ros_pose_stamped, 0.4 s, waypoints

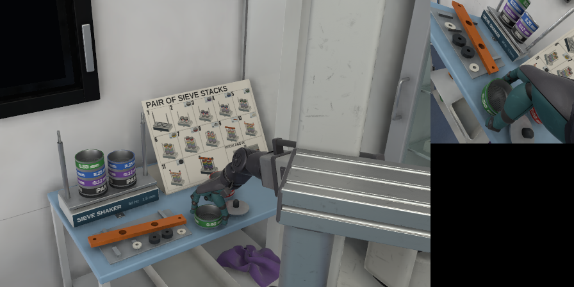R 390 489 26, 1 0 -100, 27 96 0, 89, tips 15 -5 122, 24 98 121, 6 100 123, -9 32 78, -19 32 70. Base. Camera -677 154 814, 86 26 -45, 30 -96 2
pose: {position: {x: 0.3899, y: 0.4889, z: 0.0258}, orientation: {x: 0.136, y: 0.991, z: 0.000, w: 0.003}}
gripper: {position: 0.0888}
thumb: {thumb_x: 0.0151, thumb_y: -0.0049, thumb_z: 0.1224}
index: {index_x: 0.0240, index_y: 0.0981, index_z: 0.1208}
middle: {middle_x: 0.0058, middle_y: 0.0997, middle_z: 0.1229}
ring: {ring_x: -0.0091, ring_y: 0.0319, ring_z: 0.0779}
little: {little_x: -0.0186, little_y: 0.0321, little_z: 0.0699}
base: {forward: 0.0000, left: 0.0000, turn_left: 0.000}

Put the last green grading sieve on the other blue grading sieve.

pose: {position: {x: 0.3899, y: 0.4888, z: 0.0258}, orientation: {x: 0.136, y: 0.991, z: 0.000, w: 0.003}}
gripper: {position: 0.0624}
thumb: {thumb_x: 0.0150, thumb_y: 0.0117, thumb_z: 0.1222}
index: {index_x: 0.0231, index_y: 0.0888, index_z: 0.1227}
middle: {middle_x: 0.0060, middle_y: 0.0877, middle_z: 0.1230}
ring: {ring_x: -0.0091, ring_y: 0.0309, ring_z: 0.0739}
little: {little_x: -0.0176, little_y: 0.0321, little_z: 0.0669}
base: {forward: 0.0000, left: 0.0001, turn_left: 0.000}
